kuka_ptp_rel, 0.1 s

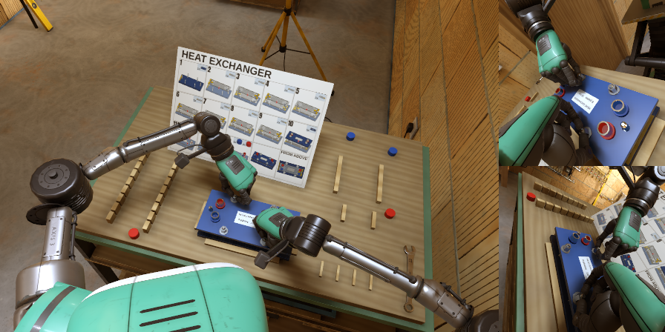R joints 109 58 -97 133 76 -55 33, 405 -57 71, -1 0 -100, 66 75 -1, 0, tips 17 37 106, 18 60 109, 6 43 68, -10 40 61, -21 40 55. L joints 101 34 -90 81 126 -78 -71, 501 49 72, 0 0 -100, 42 91 0, 2, tips 19 -35 106, 18 -59 109, 6 -45 63, -10 -43 56, -22 -42 51. Torso joints 216. Base. Camera 14 -89 907, 58 13 -81, 26 -96 4

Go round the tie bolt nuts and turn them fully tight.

R: PTP_REL {A1 0.04, A2 -0.07, A3 0.02, A4 0.04, A5 -0.28, A6 -0.27, A7 0.72}
R: SET_middle({middle_x -0.2, middle_y -0.5, middle_z -1.1})
L: GRIP(0.0)
